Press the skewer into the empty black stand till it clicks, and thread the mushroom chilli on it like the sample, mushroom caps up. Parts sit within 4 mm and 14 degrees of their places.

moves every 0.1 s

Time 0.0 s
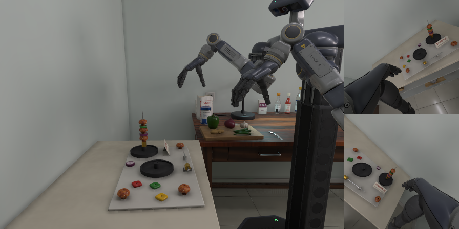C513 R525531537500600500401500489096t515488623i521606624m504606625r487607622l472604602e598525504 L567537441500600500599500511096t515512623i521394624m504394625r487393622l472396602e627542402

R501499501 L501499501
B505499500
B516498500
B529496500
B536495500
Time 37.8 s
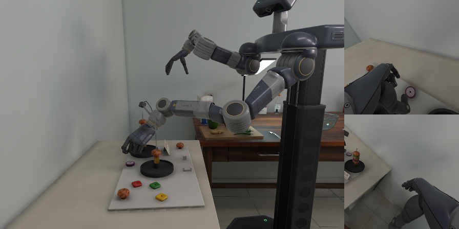C513 R508519606500600500401500489096t515488623i521606624m504606625r487607622l472604602e541487541 L458597479466591524557500582030t516484607i516422607m506456574r490460566l479461560e558551448

L508520500500498500500
L503510500500498500500
L501505501
hold
L501500500
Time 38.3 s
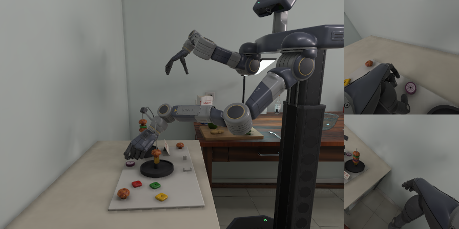C513 R508519606500600500401500489096t515488623i521606624m504606625r487607622l472604602e541487541 L458602479465591523556500583030t516484607i516422607m506456574r490460566l479461560e560554450

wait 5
L502498499
hold
hold
hold
L494506504
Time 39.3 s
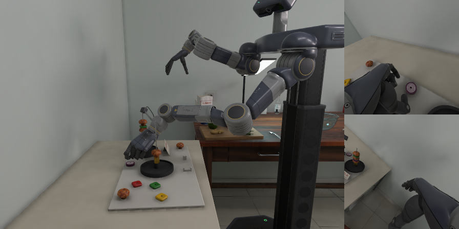C513 R508519606500600500401500489096t515488623i521606624m504606625r487607622l472604602e541487541 L458602478465591523556500583030t516484607i516422607m506456574r490460566l479461560e560554449

L488514508500499501500
L488518508
L491519506
L495514503
L500509501
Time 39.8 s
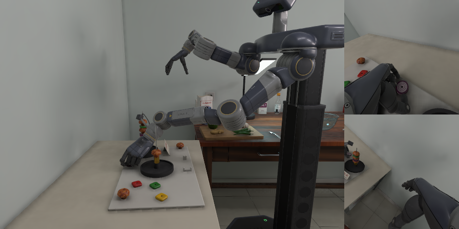C513 R508519606500600500401500489096t515488623i521606624m504606625r487607622l472604602e541487541 L453611482465591523555500584030t516484607i516422607m506456574r490460566l479461560e556552458

L502506500
L502503500
hold
L501500499
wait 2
L501500500t500496499i500505500
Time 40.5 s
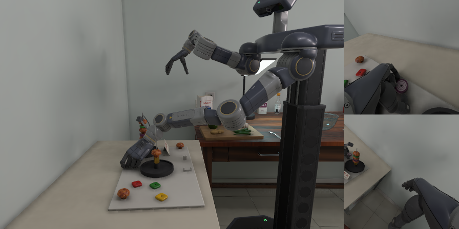C513 R508519606500600500401500489096t515488623i521606624m504606625r487607622l472604602e541487541 L453612482465591523555500584030t516484607i516422607m506456574r490460566l479461560e556552459

hold
Lt501495499
Lt501495500i501505500
L501499500i501505500
hold
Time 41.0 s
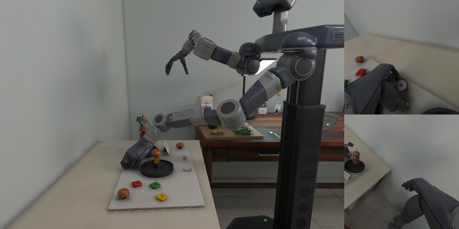C513 R508519606500600500401500489096t515488623i521606624m504606625r487607622l472604602e541487541 L453613482465591523555500584021t517479606i517429608m506456574r490460566l479461560e556552459

Lt499501500i500501500
Lt499498499i500503498m500500497r500500498l500500498
L501494500r500500497l501500497
L501486500t501495499i501505499m500500497
L501473499500501500500t501496499m500500497r500500497l501499497e498493489
